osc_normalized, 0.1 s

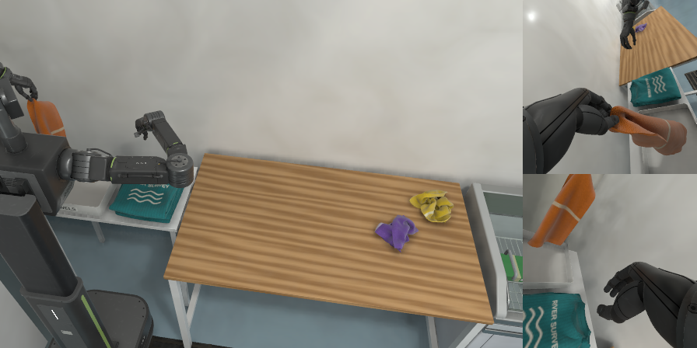R 459 -244 429, 12 13 -98, 69 71 17, 22, tips 13 22 104, 18 57 105, 3 57 105, -10 57 102, -24 59 92. L 461 213 558, 1 0 -100, -51 86 0, 0, tips 20 -45 101, 18 -59 105, 7 -45 106, -10 -47 102, -24 -48 92. Base. Camera -861 -888 1651, 69 7 -72, 13 -99 3

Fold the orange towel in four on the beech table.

[0.000, 0.000, 0.000, 0.000, 0.000, 0.000, 0.44, 0.000, 0.000, 0.000, 0.000, 0.000, 0.000, 0.000, 0.000, 0.000, 0.000, 0.000, 0.000, 0.000, 0.000, 0.000, 0.000, 0.000, 0.000, 0.000, 0.000, 0.000, 1.00, 0.000, 0.000, 0.000, 0.000, 0.000, 0.000, 0.000, 0.000, 0.000, 0.000, 0.000, 0.000, 0.000, 0.000, 0.000, 0.000, 0.000, 0.000]
